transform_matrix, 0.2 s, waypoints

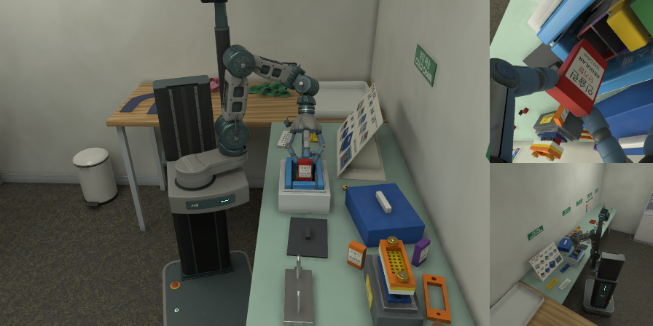R 188 395 1040, 50 -17 -85, 29 96 -1, 43, tips 0 -31 157, 114 0 145, 0 31 157, -114 0 144. Base. Camera 1384 -17 1789, -85 14 -52, 19 98 -5
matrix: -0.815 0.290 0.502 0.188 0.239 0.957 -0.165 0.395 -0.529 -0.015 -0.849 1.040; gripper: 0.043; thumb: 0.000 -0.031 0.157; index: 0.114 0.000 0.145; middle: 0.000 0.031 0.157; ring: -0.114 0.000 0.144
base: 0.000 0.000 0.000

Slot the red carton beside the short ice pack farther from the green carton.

matrix: -0.815 0.296 0.497 0.187 0.250 0.955 -0.160 0.396 -0.522 -0.006 -0.853 1.018; gripper: 0.029; thumb: 0.000 -0.022 0.154; middle: 0.000 0.017 0.152
base: 0.000 0.000 0.001
